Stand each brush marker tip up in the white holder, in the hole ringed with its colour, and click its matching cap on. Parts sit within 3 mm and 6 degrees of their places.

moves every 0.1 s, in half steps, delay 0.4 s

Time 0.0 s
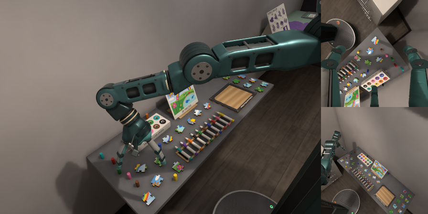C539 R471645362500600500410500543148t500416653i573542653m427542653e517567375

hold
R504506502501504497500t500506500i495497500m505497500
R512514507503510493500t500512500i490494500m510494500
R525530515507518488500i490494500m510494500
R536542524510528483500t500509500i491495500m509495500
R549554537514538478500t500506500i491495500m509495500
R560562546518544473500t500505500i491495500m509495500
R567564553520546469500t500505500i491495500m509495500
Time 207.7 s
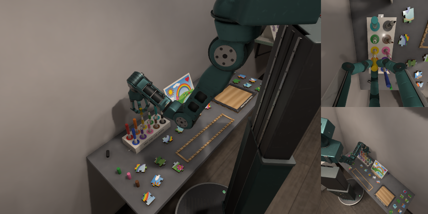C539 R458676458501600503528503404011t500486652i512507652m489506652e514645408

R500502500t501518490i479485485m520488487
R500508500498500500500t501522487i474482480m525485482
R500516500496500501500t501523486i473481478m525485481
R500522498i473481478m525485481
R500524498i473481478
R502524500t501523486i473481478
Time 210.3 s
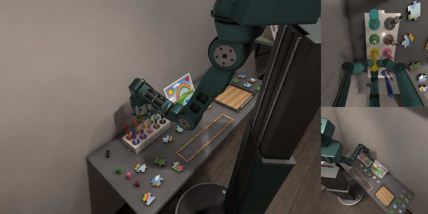C539 R458685458501600501528501404010t500486651i512507652m490506651e517646407

R500504500t501523486i474480478m524486482
R500508500t501518490i479485485m518489488
Rt500506497i493494496m507496497
Rt500499500i501500500m499500500
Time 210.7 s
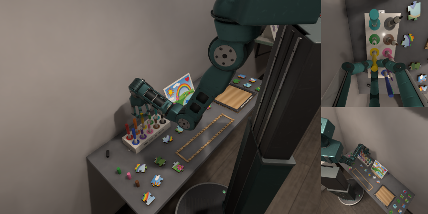C539 R458685458501600501528501404010t500486651i512507652m490506651e517646407

Rt500499500
Rt500498500i501501500m499501500
Ri501501499m499501499
Rt500497499i502501499m497502499
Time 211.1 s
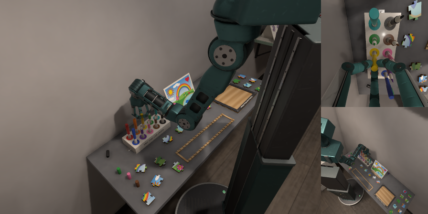C539 R458686458501600501528501404013t500484652i513508652m488507652e517646407

Ri502501499
Rt500498500i502501500m497502500
Rt500499501i502501501m497502501
R500498500t500499501i502501501
R500494500t500499501i502501501m498501501
R500486500
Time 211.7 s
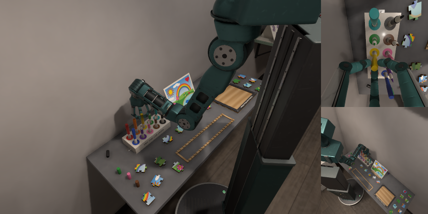C539 R458686458501600501528501404019t500481651i516509651m485508651e517646407

R500476500
R500470500t500499500
R500478500
R500492500
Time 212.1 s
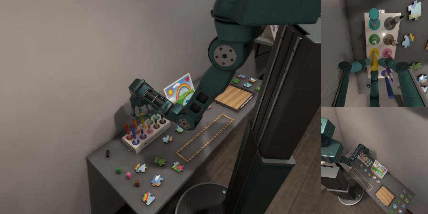C539 R458685458501600502528501404024t500480652i517510652m483510652e517646407

hold
hold
R502490493500498500500
R504480483
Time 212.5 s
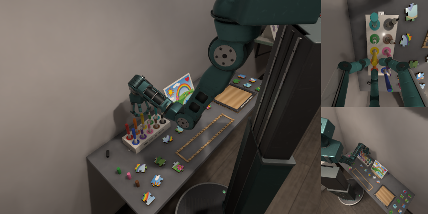C539 R458681458501600502528501404025t500479652i518510652m483510652e516645407

R506478459500496500500
R507482436500494500500
R507488414500494500500
R507496397498494500500
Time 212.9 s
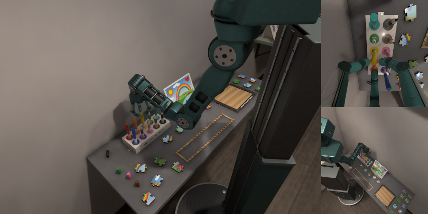C539 R459679456501600502529501404025t500479652i518510652m483510652e516645407

R504502392
R499508391498496499500
R493514390498496499500
R487518390498494499500
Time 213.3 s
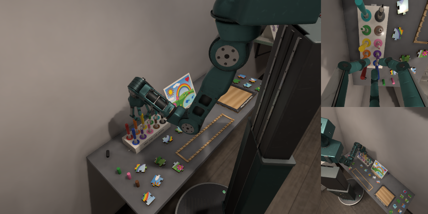C539 R460676440500600502533502406025t500479652i518510652m483510652e521648400

R482524393
R476530397498496500500
R469536401498494500500
R464542406498494500500
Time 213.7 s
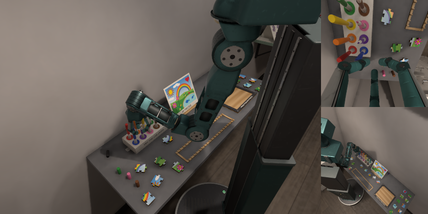C539 R459678417500600501536501407025t500479652i518510652m483510652e524649393

R461554417498494500500
R460566430498494500500
R467570451498494500500
R476568471498494500500
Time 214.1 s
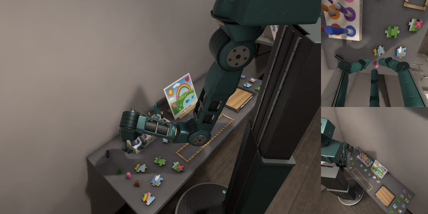C539 R453686396501600501539501408025t500479652i518510652m483510652e522649388

R489554488
R495536497499498502500
R500518500
hold
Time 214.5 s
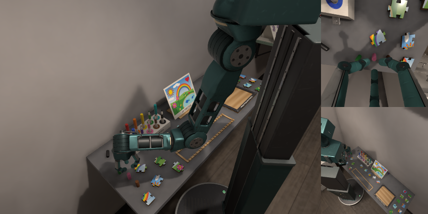C539 R446700385501600501543500410025t500479652i518510652m483510652e517647384

hold
hold
hold
R500508500
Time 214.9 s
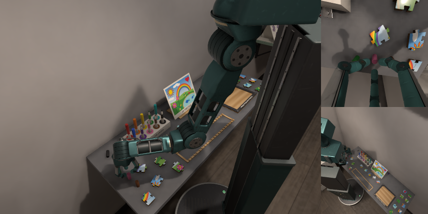C539 R446705384500600500544500410025t500479652i518510652m483510652e517647384

R500518500
R500526500
R500528500
R500526500
R500522500
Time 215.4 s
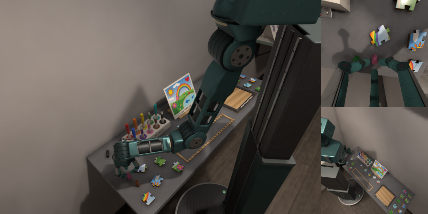C539 R446707384500600500544500410025t500479652i518510652m483510652e517647384

R500512500
R500504500
hold
Rt500504500i496498500m504498500
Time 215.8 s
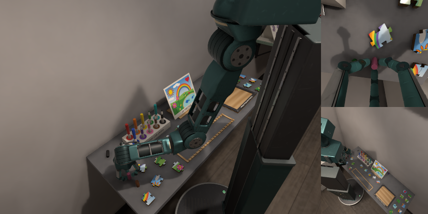C539 R445712384500600500544500410025t500479652i518510652m483510652e517647384

hold
Rt500504500i496498500
Rt500504500i496497500m504498500
Rt500504500i496498500m504498500
Rt500504500i496497500m504498500
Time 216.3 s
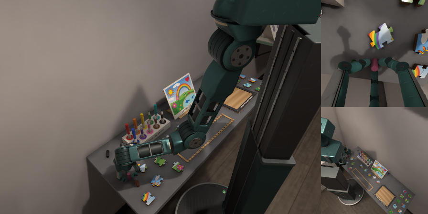C539 R445713384500600500544500410020t500481652i516509652m485509652e517647384

Rt500503499i496497498m504498498
Rt500508496i488493493m511493493
Rt500514492i481489487m518489487
Rt500515491i480488486m520489487
hold
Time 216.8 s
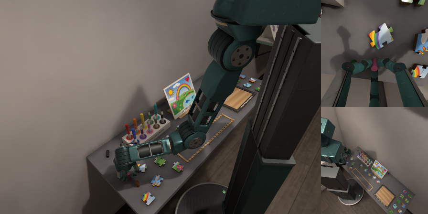C539 R445712384500600500544500410014t500485653i513508653m487507653e517647384

hold
Rt500513493
hold
hold
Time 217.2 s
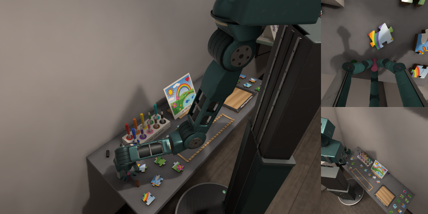C539 R445713384500600500544500410011t500486651i512507652m488507652e517647384

R500488500
R500474502
R506460515
R510448531498500499500
R517440551
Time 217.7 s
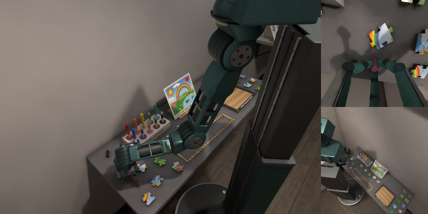C539 R445712384500600500544500410011t500486651i512507652m488507652e517647384

R523438568
R528440580500500498500
R527442584
R528446586
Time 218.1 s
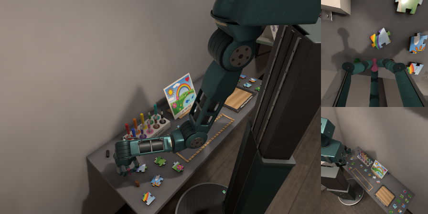C539 R447703388500600499544499410011t500486651i512507652m488507652e520648386

R530448587
R531450589501500498500
R529452590
R529456592500500498500
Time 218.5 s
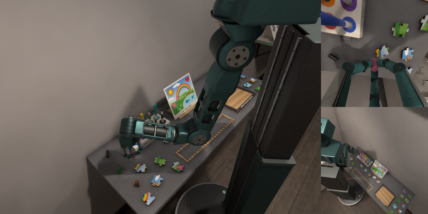C539 R452691405501600498544498410011t500486651i512507652m488507652e524649391

R531458591
R531462591
R531470589
R526484580
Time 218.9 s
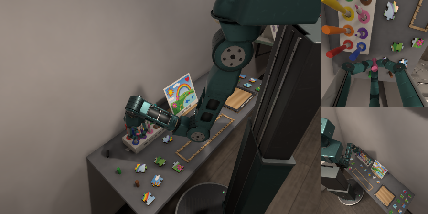C539 R459680423501600498544498410011t500486651i512507652m488507652e524649396

R522500565
R514514540
R506522515
R500518502
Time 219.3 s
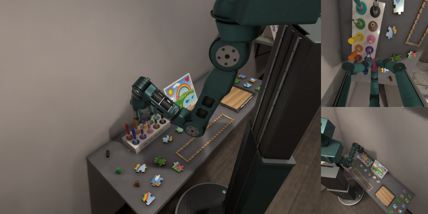C539 R465673442502600498544497410011t500486651i512507652m488507652e522648402

hold
hold
hold
hold
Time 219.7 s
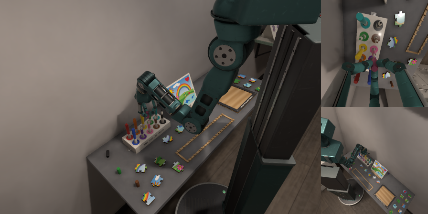C539 R468676449502600498544497410011t500486651i512507652m488507652e524648403

R500508498t500519489i473485479m526486481
R499516496501500498500t500520488i471484477m528485479
R499522496i471484477m528485479
R500522498t500520488i471484478m528485479
R500524500
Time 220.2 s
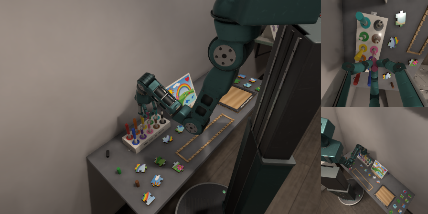C539 R467677450502600498544498410011t500486651i512507652m488507652e524648403

R500524502
R500522502
R500522500
R500522500
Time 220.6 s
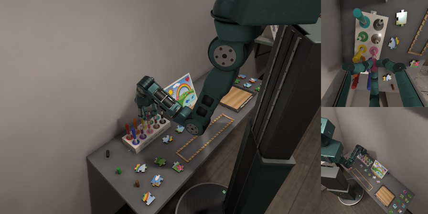C539 R467681449503600499544498410010t500487651i512507652m488507652e525649402

R500520500
R502512500
hold
R501502498t500519489i471485477m528485479
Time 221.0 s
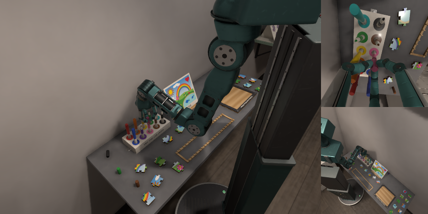C539 R467686449503600499544497410010t500487651i512507652m488507652e526649401

R500496500i471485477m528485479
R498492500i471485477m528485479
R500490500i471485477m528485479
Ri471485477m528485479
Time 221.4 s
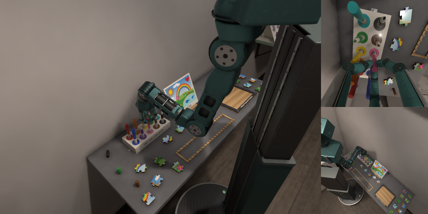C539 R467687449503600499544498410010t500487651i512507652m488507651e527649401

Ri471485477m528485479
Ri471485477m528485479
Ri471485477m529485479
Ri470485477m529485479
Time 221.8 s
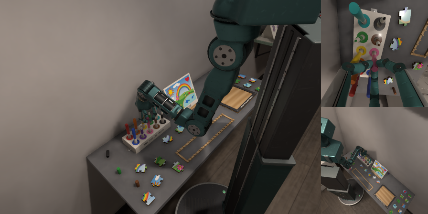C539 R467685449503600499544498410010t500487651i512507652m488507651e526649401

Ri470485477m529485478
Ri470485477m529485478
Ri471485477m529485478
Ri470485477m529485478
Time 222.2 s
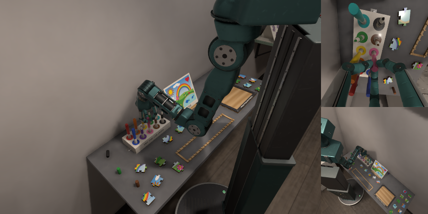C539 R467685449503600499544498410010t500487651i512507652m488507651e526649401

R498504500i470485477m529485478
R498508500t500515492i477488484m523489485
R500506500t500505498i491496496m508496496
Rt500499500i501500500m499500500
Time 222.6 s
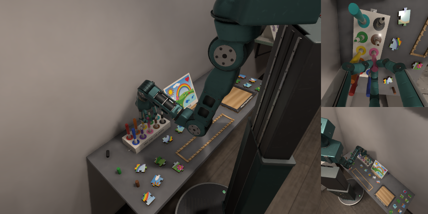C539 R468685449503600499544498410010t500487651i512507652m488507651e526649401

Rt500499500
Rt500499499i501501499m499501499
Rt500498499i501501499m499501499
Rt500497499i502501499m497502499
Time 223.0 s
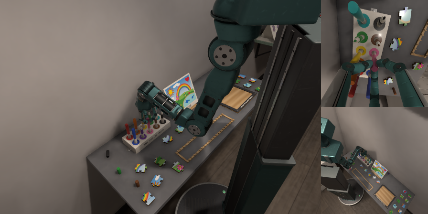C539 R467686449503600499544498410014t500485652i513508653m487507652e526649401

Rt500497500i503501500m497502500
hold
R500494500t500498501i503501501m498501501
R500486500t500498501
R500476500t500498501m499501501
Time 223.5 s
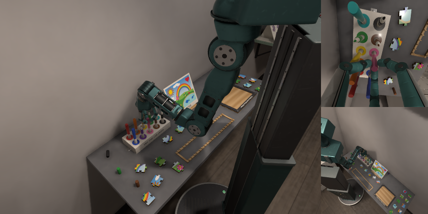C539 R467686449503600499544498410019t500482651i515509652m484509651e527649401

R500470500
R500478500t500499501
hold
hold
